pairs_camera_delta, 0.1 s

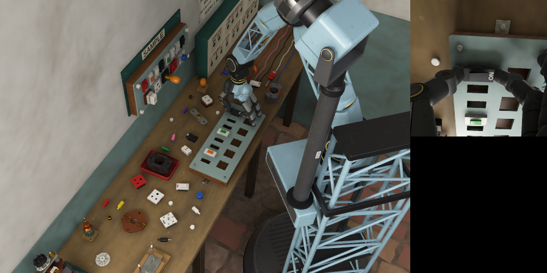R 130 -111 2023, -1 64 77, 89 35 -29, 41, tips 0 -33 175, 30 94 177, 0 31 178, -30 95 176. Camera 2347, 1 -64 -77

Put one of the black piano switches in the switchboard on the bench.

position x=+0 y=+0 z=+0 grip=-15 thumb thumb_x=+0 thumb_y=+18 thumb_z=-5 index index_x=+0 index_y=+0 index_z=+0 middle middle_x=+0 middle_y=-28 middle_z=-9 ring ring_x=+0 ring_y=+0 ring_z=+0
